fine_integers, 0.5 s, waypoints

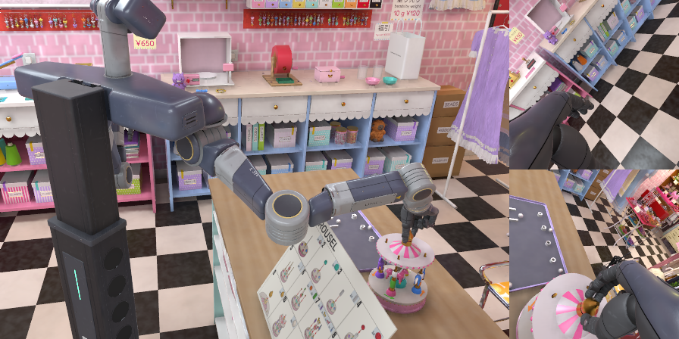R 341 -685 201, 0 0 -100, 100 -5 0, 21, tips 15 27 124, 24 63 125, 7 63 125, -10 40 65, -21 39 59. L 411 368 218, 0 0 -100, -92 -39 1, 96, tips 15 12 123, 21 -106 124, 4 -106 125, -13 -107 122, -28 -104 102. Base. Camera -703 -842 858, 77 47 -44, 53 -85 3
34081,-68462,20101,-22759,-21648,24,2061,1536,2747,12427,2391,6309,12532,656,6307,12522,-951,4025,6518,-2134,3929,5878,41067,36797,21839,26167,-17284,-27,9600,1503,1198,12309,2111,-10566,12423,401,-10620,12530,-1255,-10691,12154,-2815,-10437,10222,0,0,0

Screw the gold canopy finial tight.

34033,-68513,20095,-24991,-18965,18,561,1536,3347,12327,2303,6062,12431,649,5962,12417,-1044,4121,6010,-2130,4055,5421,41068,36793,21844,26162,-17279,-24,9600,1501,1198,12309,2112,-10566,12424,401,-10620,12530,-1257,-10691,12154,-2817,-10436,10223,-1,-1,2
